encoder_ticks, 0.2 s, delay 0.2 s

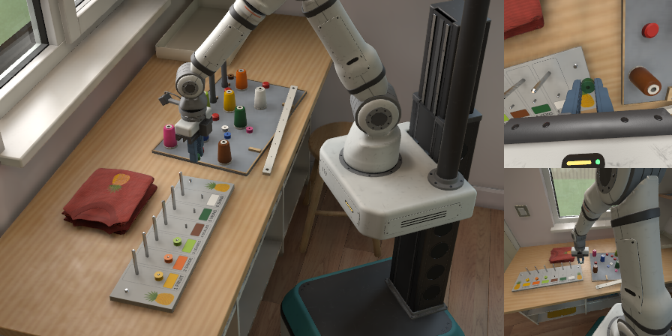R joints 18 23 117 -1 39 28, 497 -141 94, 0 -1 -100, -71 -70 0, 18. Torso joints 457. Base. Camera 820 1350 1176, -24 -76 -60, -95 32 -2
2248,2314,3381,2039,2493,2369,18,457,0,0,2048

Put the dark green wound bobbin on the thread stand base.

2109,2339,3376,2046,2473,2416,16,457,0,0,2048
